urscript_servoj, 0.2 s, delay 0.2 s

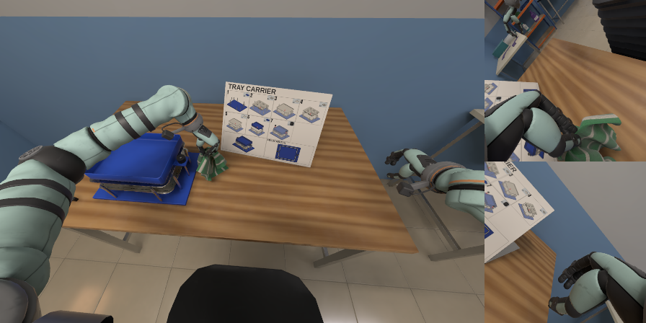R joints -6 75 12 136 54 -76 80, 436 -390 211, 34 -7 -94, 92 -18 34, 24, tips 13 21 105, 18 58 105, 3 58 105. L joints 67 52 -51 91 123 -93 -18, 506 154 153, 1 18 -98, 5 98 18, 0, tips 13 -22 104, 17 -34 102, 5 -34 103. Torso joints 243. Base. Head 4 44. Camera 139 6 582, 62 5 -78, 7 -100 -1
servoj([-0.1018, 1.3036, 0.2144, 2.3747, 0.9449, -1.3341, 1.3897]) # right
rq_move(178) # right
set_thumb([0.013, 0.021, 0.105]) # right
set_index([0.018, 0.058, 0.105]) # right
set_middle([0.003, 0.058, 0.105]) # right
servoj([1.1640, 0.9028, -0.8843, 1.5798, 2.1443, -1.6307, -0.3190]) # left
rq_move(255) # left
set_thumb([0.013, -0.022, 0.104]) # left
set_index([0.017, -0.034, 0.102]) # left
set_middle([0.005, -0.034, 0.103]) # left
set_torso([0.243])
set_base([0.000, 0.000, 0.0000])
set_head([0.0705, 0.7692])

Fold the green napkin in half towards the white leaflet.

servoj([-0.1016, 1.3039, 0.2141, 2.3753, 0.9447, -1.3352, 1.3906]) # right
set_thumb([0.013, 0.021, 0.104]) # right
set_index([0.018, 0.058, 0.106]) # right
servoj([1.2187, 0.7777, -1.0213, 1.5424, 1.9828, -1.6581, -0.1905]) # left
set_thumb([0.015, -0.041, 0.098]) # left
set_index([0.015, -0.025, 0.097]) # left
set_middle([0.004, -0.031, 0.101]) # left
set_head([0.0676, 0.7687])
